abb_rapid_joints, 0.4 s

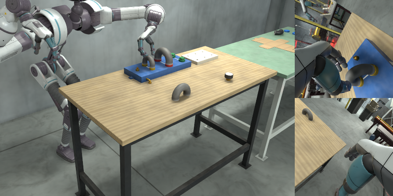R joints 13 75 68 127 89 -102 24, 460 -518 1130, 0 0 -100, 100 0 0, 119, tips 21 -14 152, 30 130 154, 6 130 155. L joints 123 64 -80 123 107 -49 -60, 645 117 987, 49 -19 -85, 27 96 -6, 41, tips 22 -27 153, 33 -89 155, 9 -87 155. Torso joints 315. Base. Camera 1589 -1395 1640, -47 74 -48, 84 54 2
T_ROB_R: MoveAbsJ [13.1,75.3,68.4,127.3,89.4,-101.9,24.0], vmax, fine, tool0;
T_ROB_R: g_MoveTo 119.0;
T_ROB_R: Set_thumb [21.3,-13.6,151.9];
T_ROB_R: Set_index [30.0,129.6,153.6];
T_ROB_R: Set_middle [5.7,130.3,154.5];
T_ROB_L: MoveAbsJ [122.6,63.9,-79.6,123.4,107.2,-49.2,-60.2], vmax, fine, tool0;
T_ROB_L: g_MoveTo 40.9;
T_ROB_L: Set_thumb [22.0,-26.9,153.1];
T_ROB_L: Set_index [33.4,-88.9,154.9];
T_ROB_L: Set_middle [8.9,-87.4,154.5];
Set_torso [315.0];
Set_base [0.0,0.0,0.0];

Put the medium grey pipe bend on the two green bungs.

T_ROB_R: MoveAbsJ [13.2,75.3,68.5,127.2,89.5,-102.0,24.0], vmax, fine, tool0;
T_ROB_L: MoveAbsJ [127.0,56.2,-82.3,118.4,95.4,-51.2,-37.0], vmax, fine, tool0;
T_ROB_L: g_MoveTo 53.5;
T_ROB_L: Set_thumb [21.0,-19.6,153.1];
T_ROB_L: Set_index [33.5,-96.1,154.2];
T_ROB_L: Set_middle [8.9,-96.2,154.3];
Set_torso [313.8];
